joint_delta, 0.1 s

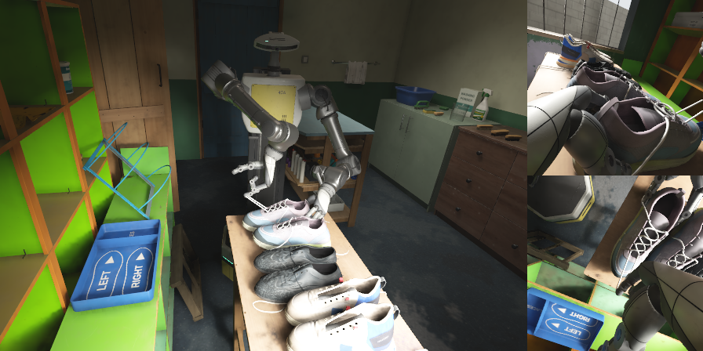R joints 106 25 -116 60 -74 83 138, 661 -138 386, 4 -90 -43, 5 43 -90, 57, tips 10 0 134, 16 99 136, 7 47 80, -11 43 71. L joints 20 28 -30 108 34 -48 64, 647 78 237, 6 -77 -63, -100 -7 -2, 66, tips 12 -7 134, 28 -89 135, 9 -90 135, -10 -93 131. Torso joints 685. Base. Camera 1611 -123 869, -90 6 -43, 4 100 5

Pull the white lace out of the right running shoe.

R498542524543497453474484t500500500i501485501m500500500r500499500 L494502496483507508488485t505450488i495530494m497519497r499507500 T499
